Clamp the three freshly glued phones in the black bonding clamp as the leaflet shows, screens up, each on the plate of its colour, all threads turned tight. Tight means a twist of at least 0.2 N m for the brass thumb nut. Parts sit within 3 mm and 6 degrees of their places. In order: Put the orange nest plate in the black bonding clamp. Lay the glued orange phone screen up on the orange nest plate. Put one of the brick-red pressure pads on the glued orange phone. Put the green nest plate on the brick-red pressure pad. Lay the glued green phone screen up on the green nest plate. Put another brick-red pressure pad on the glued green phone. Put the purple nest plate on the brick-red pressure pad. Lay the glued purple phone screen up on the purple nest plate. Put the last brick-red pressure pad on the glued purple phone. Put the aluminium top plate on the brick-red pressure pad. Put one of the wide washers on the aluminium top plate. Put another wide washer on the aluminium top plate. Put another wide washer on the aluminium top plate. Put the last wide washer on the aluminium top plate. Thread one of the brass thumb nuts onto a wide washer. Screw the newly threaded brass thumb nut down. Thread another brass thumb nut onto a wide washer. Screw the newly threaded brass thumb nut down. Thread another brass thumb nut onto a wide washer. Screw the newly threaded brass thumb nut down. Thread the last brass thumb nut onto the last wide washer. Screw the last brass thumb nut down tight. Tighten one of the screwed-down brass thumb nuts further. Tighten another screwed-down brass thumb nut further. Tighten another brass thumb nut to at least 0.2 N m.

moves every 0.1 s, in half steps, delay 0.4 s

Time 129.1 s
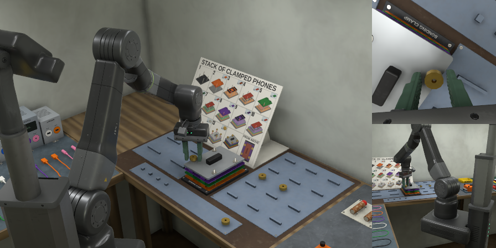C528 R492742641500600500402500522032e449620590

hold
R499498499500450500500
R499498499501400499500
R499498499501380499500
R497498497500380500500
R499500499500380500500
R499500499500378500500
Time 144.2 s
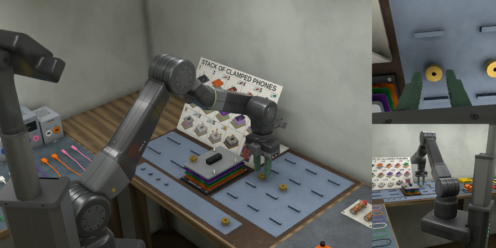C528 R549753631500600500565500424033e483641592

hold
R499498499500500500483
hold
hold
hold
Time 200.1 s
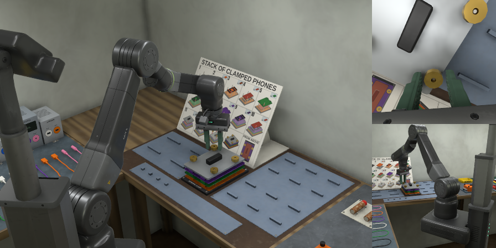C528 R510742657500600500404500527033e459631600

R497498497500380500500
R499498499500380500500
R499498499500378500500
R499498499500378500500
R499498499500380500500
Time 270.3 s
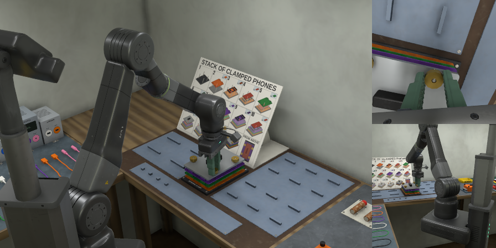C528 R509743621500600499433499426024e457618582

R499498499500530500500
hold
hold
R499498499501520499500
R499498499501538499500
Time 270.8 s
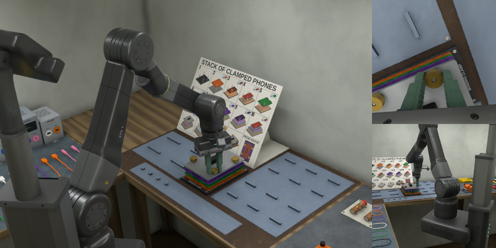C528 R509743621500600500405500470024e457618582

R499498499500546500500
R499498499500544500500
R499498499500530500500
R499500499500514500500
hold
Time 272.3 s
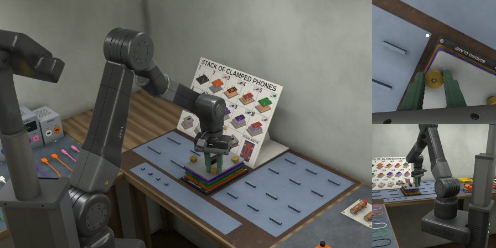C528 R509743622500600500407500538025e457618582

hold
hold
hold
hold
R499496499
R499484499
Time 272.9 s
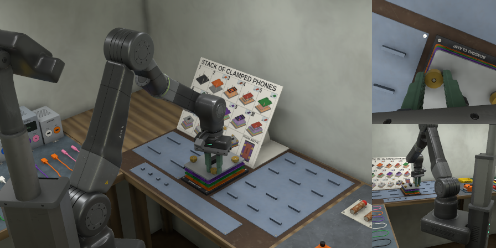C528 R509743622500600500408500540028e458618582

R497468497500500500540
R497450497500500500540
R497436500500500500540
R497424500500500500531
R499418499
R497422497
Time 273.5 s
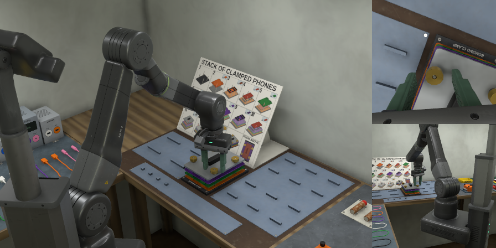C528 R509738621500600500408500540070e455616579

R497432497
R499450499
R499468499
R499486499
R497494500
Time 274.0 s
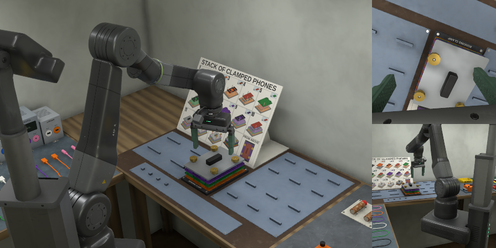C528 R509720621500600500409500540110e450611572

hold
hold
hold
hold
hold
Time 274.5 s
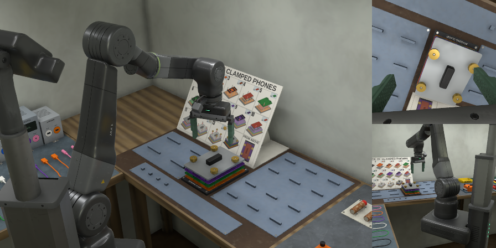C528 R509713621500600500409500540110e448609569

hold
hold
hold
hold
hold
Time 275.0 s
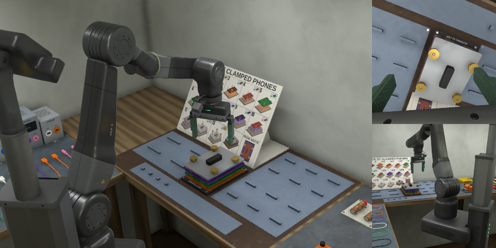C528 R509713622500600500408500540110e448609569

hold
hold
hold
hold
hold
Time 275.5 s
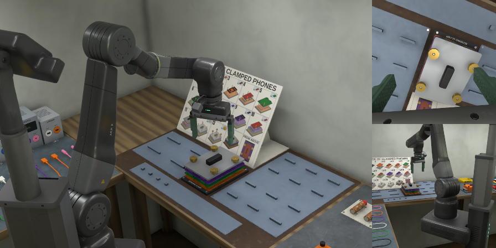C528 R509713622500600500408500540110e448609569

done
